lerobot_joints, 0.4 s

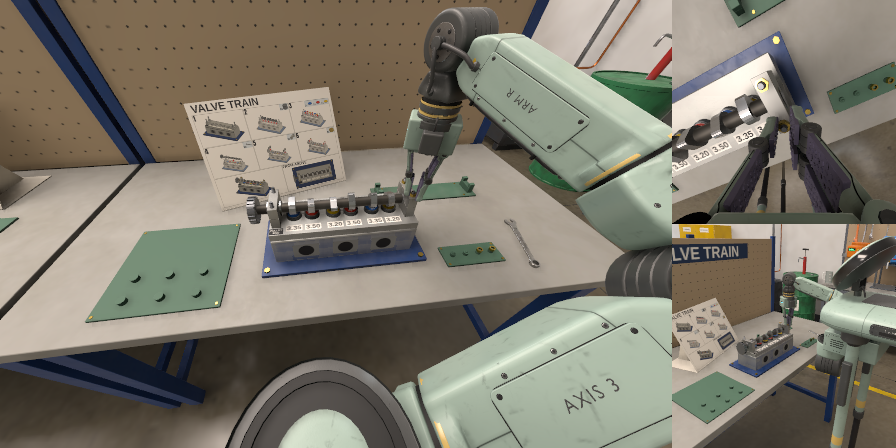R joints 85 112 -66 99 -63 108 48, 609 -226 175, 0 0 -100, -43 -90 0, 12. Torso joints 587. Base. Head -7 45. Camera 237 -10 459, 70 -9 -70, -12 -99 0
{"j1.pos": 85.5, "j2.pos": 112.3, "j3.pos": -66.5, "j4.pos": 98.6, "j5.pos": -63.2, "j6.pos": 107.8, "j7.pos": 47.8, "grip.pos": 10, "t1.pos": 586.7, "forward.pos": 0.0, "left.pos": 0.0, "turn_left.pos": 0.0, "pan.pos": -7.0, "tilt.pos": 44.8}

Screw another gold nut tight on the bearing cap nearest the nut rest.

{"j1.pos": 86.1, "j2.pos": 113.0, "j3.pos": -66.9, "j4.pos": 98.7, "j5.pos": -62.7, "j6.pos": 107.3, "j7.pos": 103.3, "grip.pos": 8, "t1.pos": 586.0, "forward.pos": 0.0, "left.pos": 0.0, "turn_left.pos": 0.0, "pan.pos": -6.9, "tilt.pos": 44.7}
